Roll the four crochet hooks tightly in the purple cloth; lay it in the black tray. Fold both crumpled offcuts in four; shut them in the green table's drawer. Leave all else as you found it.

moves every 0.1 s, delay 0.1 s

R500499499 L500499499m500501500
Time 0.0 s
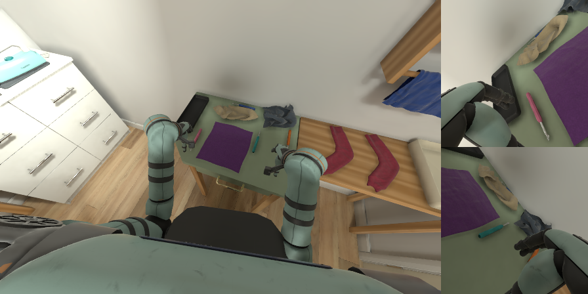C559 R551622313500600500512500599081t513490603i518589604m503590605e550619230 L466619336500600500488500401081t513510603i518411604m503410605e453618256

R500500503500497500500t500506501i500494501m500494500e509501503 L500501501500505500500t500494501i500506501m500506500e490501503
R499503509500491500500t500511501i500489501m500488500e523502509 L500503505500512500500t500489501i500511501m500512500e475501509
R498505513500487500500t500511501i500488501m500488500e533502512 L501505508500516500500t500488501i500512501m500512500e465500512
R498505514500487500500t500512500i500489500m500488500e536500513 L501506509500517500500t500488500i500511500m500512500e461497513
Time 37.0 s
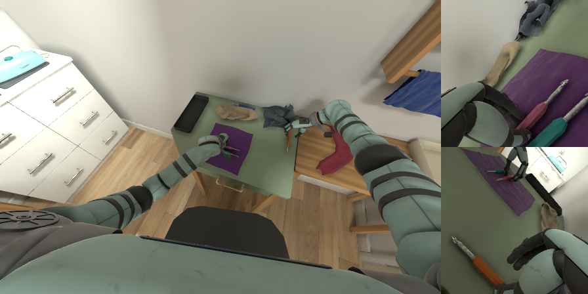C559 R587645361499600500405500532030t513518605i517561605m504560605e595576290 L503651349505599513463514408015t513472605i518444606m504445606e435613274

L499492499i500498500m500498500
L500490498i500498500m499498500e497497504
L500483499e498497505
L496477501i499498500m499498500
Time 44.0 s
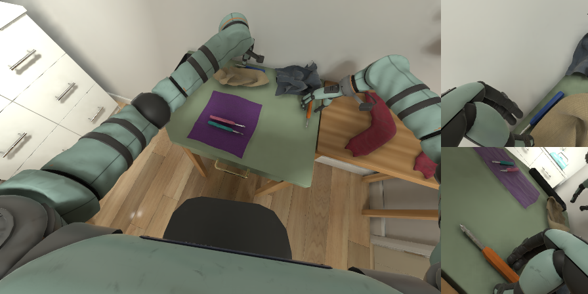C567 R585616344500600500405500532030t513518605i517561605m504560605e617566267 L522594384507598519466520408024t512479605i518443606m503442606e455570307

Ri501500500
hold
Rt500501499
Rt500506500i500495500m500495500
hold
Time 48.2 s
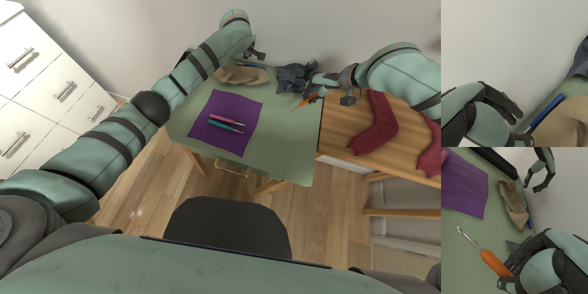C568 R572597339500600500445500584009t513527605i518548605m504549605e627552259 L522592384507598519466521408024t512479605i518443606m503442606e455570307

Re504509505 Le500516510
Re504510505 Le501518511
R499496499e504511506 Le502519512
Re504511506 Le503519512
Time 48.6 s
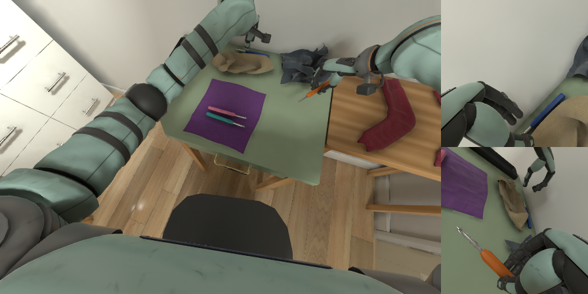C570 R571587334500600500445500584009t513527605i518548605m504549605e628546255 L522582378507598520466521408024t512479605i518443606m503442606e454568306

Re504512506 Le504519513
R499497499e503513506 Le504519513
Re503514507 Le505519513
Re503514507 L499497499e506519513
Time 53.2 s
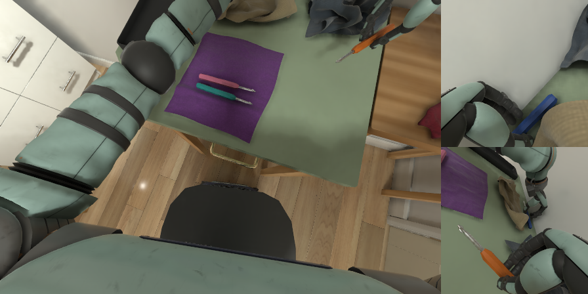C578 R569559318500600500445500583009t513527605i518548605m504549605e630528245 L529575379507598519466521408024t512479605i518443606m503442606e464555301

Lt500493500i500506500m500506500
hold
Lt500493499i500507499m500506499
Lt500493499i500507499m500506499
Li500506500m500506500
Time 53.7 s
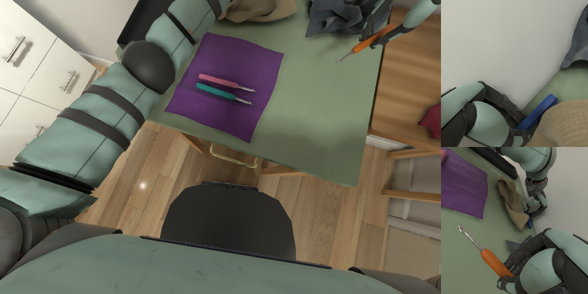C578 R569559318500600500445500583009t513527605i518548605m504549605e630528245 L529575379507598519466521408011t513472605i518449605m503448605e464555301

Lt500501500i500499500
Lt501496499i500503499m500502499
Lt501491498i500506498m500504498
hold
hold
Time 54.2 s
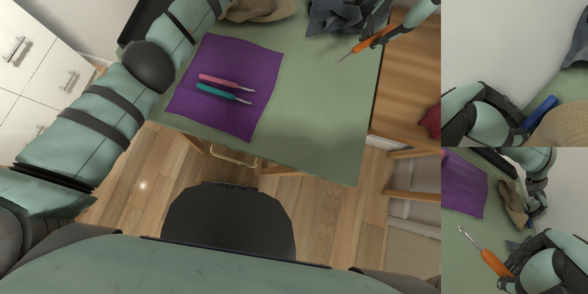C578 R569559318500600500445500583009t513527605i518548605m504549605e630528245 L529574379507598519466521408007t513471605i518452605m503451606e464555301

hold
L499500499t501492497
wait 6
L499497499
L499494499
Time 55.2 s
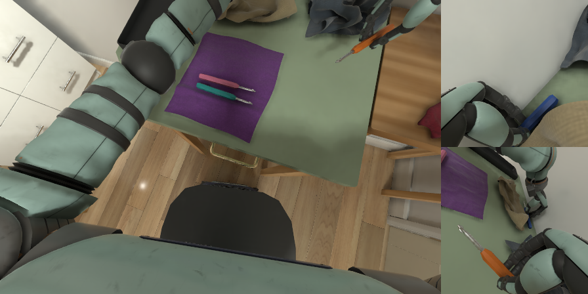C578 R569559318500600500445500583009t513527605i518548605m504549605e630528245 L529575379507598519466521408006t513470604i518452606m503451606e464555301

L499491499
L498489498t500494499
L498487496
L498486495
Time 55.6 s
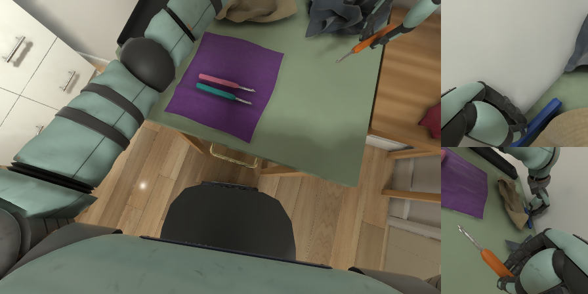C578 R569559318500600500445500583009t513527605i518548605m504549605e630528245 L529572379507598519466521408000t513464603i518455605m503455604e465554301

L498490497t500500501i500503501m500504501
L498495498t500499501
Lt500501500i500501499m501500500
Lt501494498i499505498m501501499
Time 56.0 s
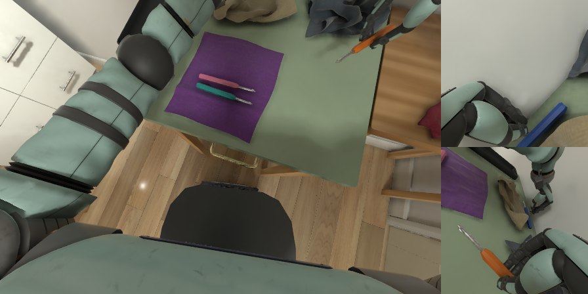C578 R569559318500600500445500583009t513527605i518548605m504549605e630528245 L529568379507598519466521408000t513465604i518456606m503457605e464553301

Lm500501499
Lt500495499i500503499
hold
Lt501497499
L499500499499500500500t501503500i500497500m500495500
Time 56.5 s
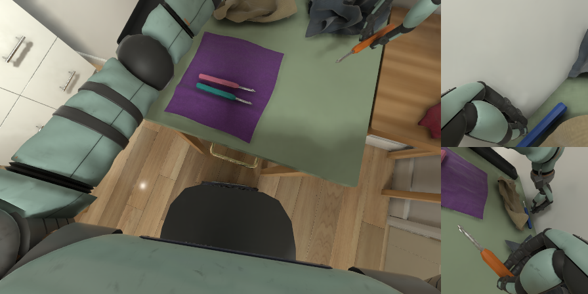C578 R569559318500600500445500583009t513527605i518548605m504549605e630528245 L529568378507598519466521408000t512464604i518456605m503458605e464553301

L499501499498500501500t500510501i500489501m500492501
L499501499498500501500t500513500i500488500m500488500
L499501499498500500500t500511500m500490500
L499501499498500500500
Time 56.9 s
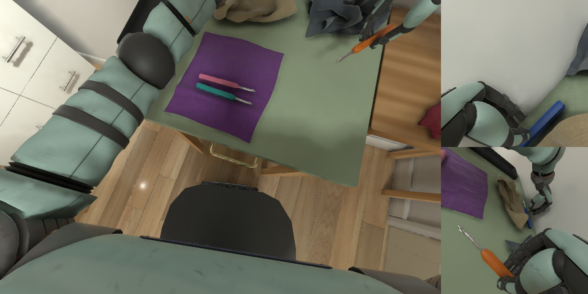C578 R569559318500600500445500583009t513527605i518548605m504549605e630528245 L529569379506598517466518408013t513473605i518447606m503448605e465552301

L499501500498500501500
L499501500498500501500
L499502499
L499504498499500500500
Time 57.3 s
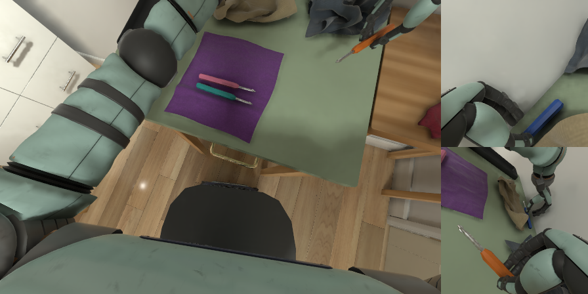C578 R569559318500600500445500583009t513527605i518548605m504549605e630528245 L529571379505599514466515407021t513478604i518444605m503444605e467550301

L499505498
L499505498
L498505498
L498505498
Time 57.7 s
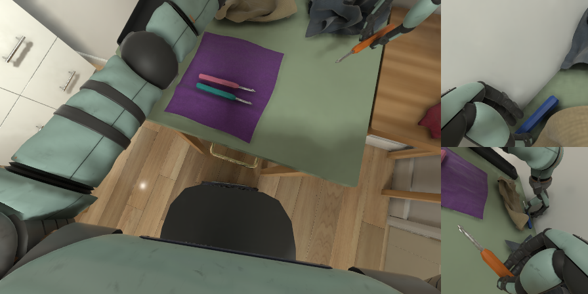C578 R569559318500600500445500583009t513527605i518548605m504549605e630528245 L529574379505599513466514407021t513478604i518444605m503444605e467551301

L499503499
hold
L499500498
hold
hold
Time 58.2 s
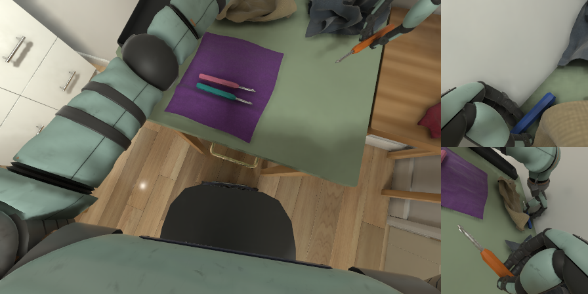C578 R569559318500600500445500583009t513527605i518548605m504549605e630528245 L529575379505599513466514407021t512477604i518444605m503444605e467552301

Lt500497500i499505500m500504500
Lt500496500
Li500506500m500504500
Lt500496500i500506499m500504500
Li500504499m500504500
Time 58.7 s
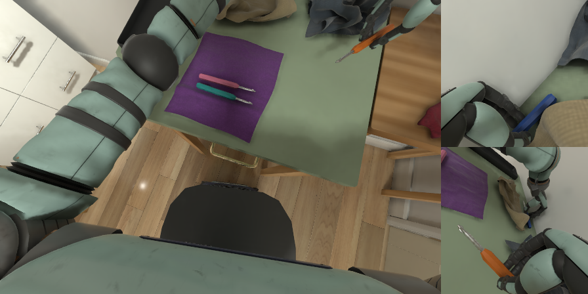C578 R569559318500600500445500583009t513527605i518548605m504549605e630528245 L529575379505599513466514407014t512475604i518449606m503448605e467552301

Lt500496500i500499500m500504500
Lt500501500i500499500m500505500
Lt501496499i500503499m500501499
Lt501493498i500506499m501502499
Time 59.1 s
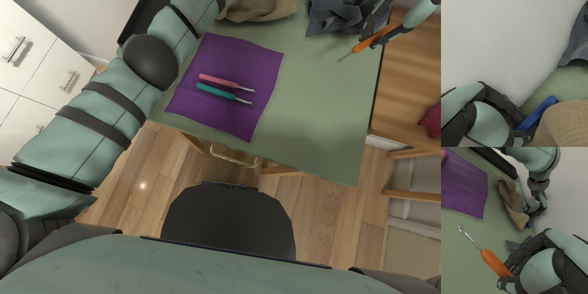C578 R569559318500600500445500583009t513527605i518548605m504549605e630528245 L529575379505599513466514407011t512474604i518450605m503451606e467552301

Lt501492498
hold
hold
L499495499i499505498
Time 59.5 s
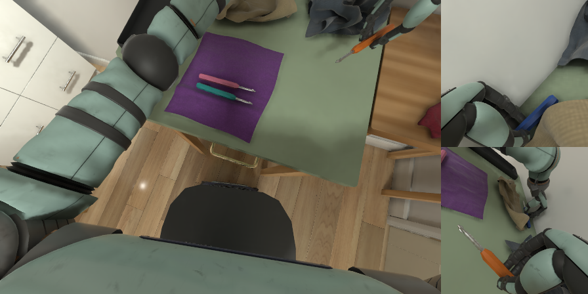C578 R569559318500600500445500583009t513527605i518548605m504549605e630528245 L529575379505599513466514407010t513473604i518452606m504451605e467552301

L499491499m500503499
L499489498
L498488497
L497483496
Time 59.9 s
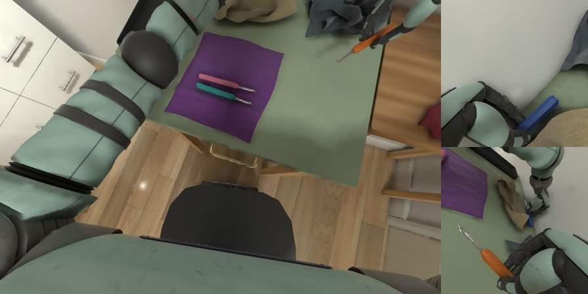C578 R569559318500600500445500583009t513527605i518548605m504549605e630528245 L529572379505599513466514407009t513473604i517452605m504451605e467551301

L497479496
L498477495
L497475494
L491469487
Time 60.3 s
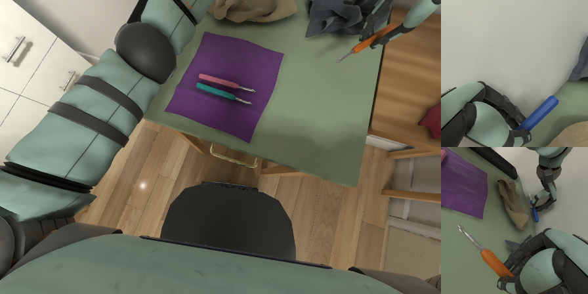C578 R569559318500600500445500583009t513527605i518548605m504549605e630528245 L529564378505599513466514407009t513473604i517452605m504451605e467548301

L485464479
L478471472
L476482470e481517501
L483492480
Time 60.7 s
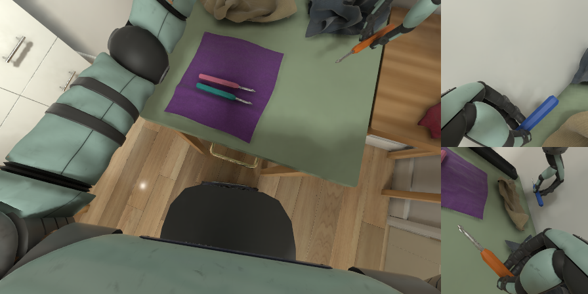C578 R569559318500600500445500583009t513527605i518548605m504549605e630528245 L522552368506599513466515407009t513473604i517452605m504451605e463550303

hold
hold
hold
R499499499
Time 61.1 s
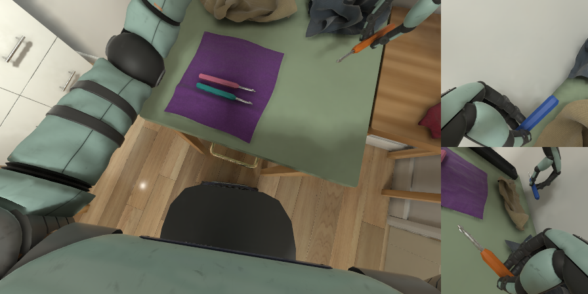C578 R569559318500600500445500583009t513527605i518548605m504549605e630528245 L520551365505599513466514407009t513473604i517452605m504451605e459553303

L499499499
R499499499e498500502 L499500499e499496497
R499499499e498497501 Le497492494
R499499499e497496500 Le496489493
Re497496501 L498500498e496489492
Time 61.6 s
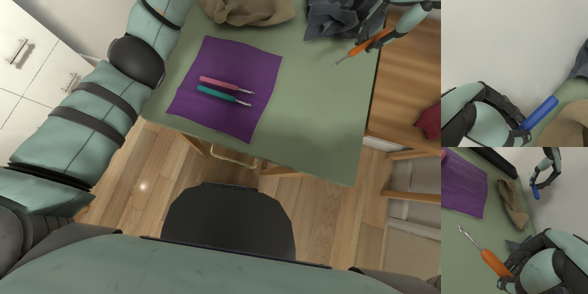C578 R569561320500600500445500583009t513527605i518548605m504549605e630530245 L520554367505599513466514407009t513473604i517452605m504451605e459554303

Re496494500 Le497486490
Re496493499 L499501499e497483488
Re495492498 Le497481488
Re495492498 Le498480488
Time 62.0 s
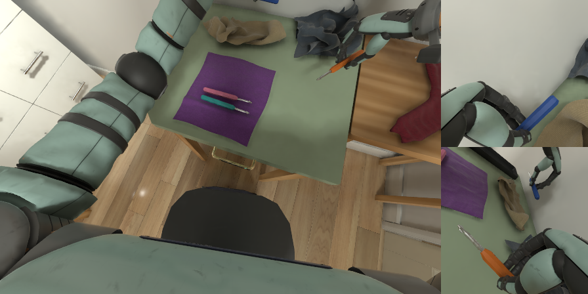C575 R570572325500600500445500583009t513527605i518548605m504549605e630536249 L521564372505599513465514407009t513473604i517452605m504451605e458558304

Re494492499 Le499479488
Re494493498 L499499499e500478488
Re493493498 Le501477488
Re493492498 Le502476488
